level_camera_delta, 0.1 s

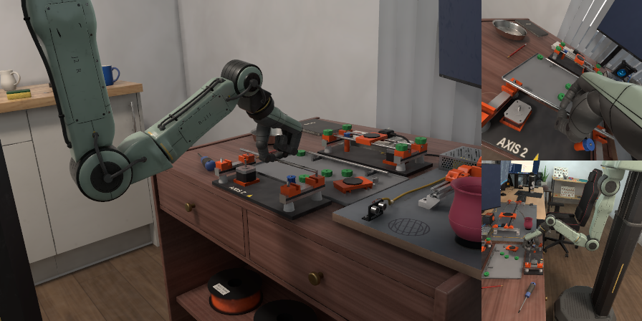R 66 333 1048, -8 99 11, 82 0 58, 0, tips 22 46 128, 25 66 131, 8 54 76, -13 52 67. Base. Camera 412, -2 30 96, 100 6 0

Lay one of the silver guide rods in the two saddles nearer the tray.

R500505500500500500500t501507497i502493496m500500500r500500500 B500500500
